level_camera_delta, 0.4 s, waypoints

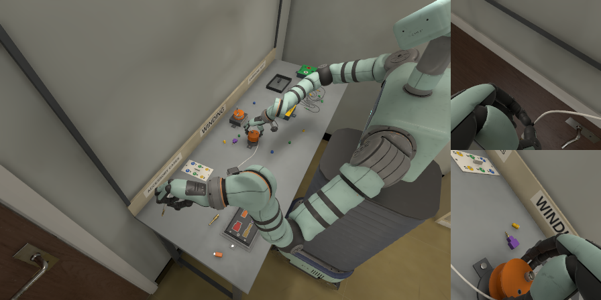R 111 847 797, 0 100 1, -95 0 32, 50, tips 13 8 104, 18 71 105, 3 71 105. L -149 473 239, -68 72 -12, 73 68 -7, 0, tips 15 -31 91, 16 -45 92, 5 -37 56. Base. Camera 906, -3 77 64, 100 3 0

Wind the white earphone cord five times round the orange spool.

R499500501499440499486t500504500i500497500m500498500 L481564464501497502501t501496498i500502499m500500500 B500500500
